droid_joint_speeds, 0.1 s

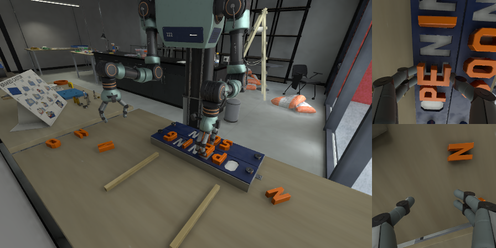R joints 4 -6 102 -7 -106 27, 436 -207 106, 0 -1 -100, 88 -47 0, 77, tips 0 -47 145, 12 47 146, -12 47 147. L joints -3 10 105 10 -101 -6, 402 284 78, 1 0 -100, -99 14 -1, 58, tips 0 37 145, 12 -38 146, -12 -38 146. Torso joints 906. Base. Camera 944 471 479, -78 -42 -46, -48 88 3

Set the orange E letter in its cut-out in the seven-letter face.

[0.00, -0.01, 0.00, -0.01, 0.00, 0.00, 0.39, 0.000, 0.000, 0.000, 0.000, 0.000, 0.000, 0.000, 0.000, 0.000, 0.00, 0.00, -0.13, -0.01, 0.13, -0.02, 0.66, 0.000, 0.000, 0.000, 0.000, 0.000, 0.000, 0.000, 0.000, 0.000, 0.000, 0.000, 0.000, 0.00]
